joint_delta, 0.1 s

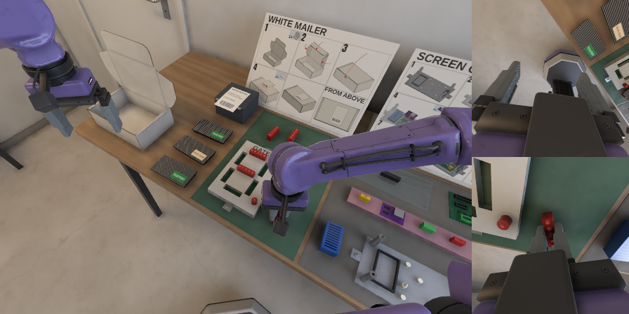R joints 118 47 54 133 -63 -79 113, 354 -144 848, 0 0 -100, -19 -98 0, 15. L joints 154 29 25 94 -11 -89 51, 515 254 1048, 0 0 -100, 0 -100 0, 94. Torso joints 687. Base. Camera 125 -9 1396, 61 -8 -79, -12 -99 0

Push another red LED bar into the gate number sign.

R515505509503524486499485 L500500500501499501500500 B500500500
